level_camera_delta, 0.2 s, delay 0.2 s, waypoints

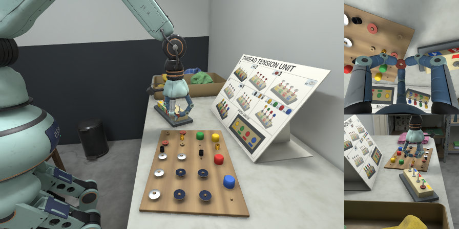R 5 283 575, 0 100 -1, 30 0 95, 19, tips 0 -19 132, 15 8 132, -15 8 132. Camera 1118, -2 43 90, 100 5 0

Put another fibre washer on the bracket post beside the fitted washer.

R482474611500489501486t500504499i496497498m503499497
